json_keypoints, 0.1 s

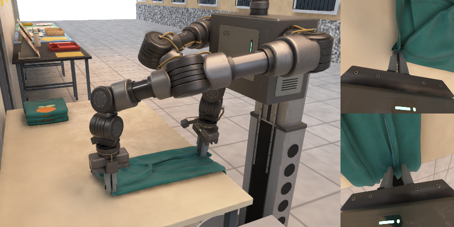R 251 -8 27, -1 -23 -97, -2 -97 23, 24. L 629 75 24, 0 0 -100, -100 3 0, 4. Base. Camera 825 864 583, -42 -83 -36, -90 44 1
{"right": {"points": [252.3, 19.0, 143.6, 251.4, 13.3, 21.7, 250.5, -30.0, 31.8]}, "left": {"points": [629.9, 75.1, 144.4, 617.4, 75.1, 24.5, 641.6, 74.4, 24.4]}, "base": [0.0, 0.0, 0.000]}

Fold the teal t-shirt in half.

{"right": {"points": [251.0, 18.3, 150.7, 251.1, 15.6, 28.7, 250.0, -27.8, 37.7]}, "left": {"points": [629.9, 75.1, 144.2, 619.5, 75.1, 24.3, 639.5, 74.5, 24.2]}}
